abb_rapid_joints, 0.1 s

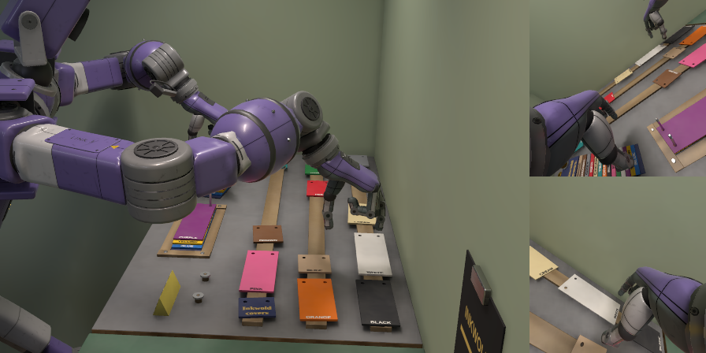R joints 119 48 -83 91 -124 76 -119, 647 -243 92, 1 0 -100, 96 -28 1, 48, tips 15 4 125, 15 90 126, 6 44 74, -10 40 66. L joints 113 58 -71 137 62 -84 60, 449 130 111, 1 1 -100, -96 29 -1, 49, tips 15 -3 124, 15 -90 125, 6 -44 74, -10 -40 66. Torso joints 352. Base. Camera 286 -1202 558, 19 92 -35, 98 -21 0
T_ROB_R: MoveAbsJ [119.2,47.6,-82.6,90.7,-123.9,76.1,-118.6], vmax, fine, tool0;
T_ROB_R: g_MoveTo 48.2;
T_ROB_R: Set_thumb [15.4,3.9,124.5];
T_ROB_R: Set_index [15.1,90.4,125.5];
T_ROB_R: Set_middle [5.8,43.9,74.0];
T_ROB_R: Set_ring [-10.3,40.3,66.2];
T_ROB_L: MoveAbsJ [112.8,57.9,-70.6,136.8,62.4,-83.8,60.2], vmax, fine, tool0;
T_ROB_L: g_MoveTo 48.9;
T_ROB_L: Set_thumb [15.1,-3.1,124.4];
T_ROB_L: Set_index [15.1,-90.2,125.4];
T_ROB_L: Set_middle [6.0,-43.9,73.8];
T_ROB_L: Set_ring [-10.2,-40.0,66.1];
Set_torso [352.2];
Set_base [0.0,0.0,0.0];

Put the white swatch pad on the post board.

T_ROB_R: MoveAbsJ [117.0,40.1,-83.6,80.7,-126.6,72.3,-118.7], vmax, fine, tool0;
T_ROB_R: g_MoveTo 48.5;
T_ROB_R: Set_thumb [15.3,3.7,124.5];
T_ROB_R: Set_index [14.3,90.9,125.5];
T_ROB_R: Set_middle [5.8,43.9,73.9];
T_ROB_R: Set_ring [-10.3,40.3,66.1];
T_ROB_L: MoveAbsJ [111.3,66.6,-68.1,132.9,66.7,-77.7,49.3], vmax, fine, tool0;
T_ROB_L: Set_index [15.1,-90.4,125.4];
T_ROB_L: Set_middle [6.0,-43.9,73.9];
T_ROB_L: Set_ring [-10.2,-40.0,66.2];
Set_base [-0.1,0.0,0.0];
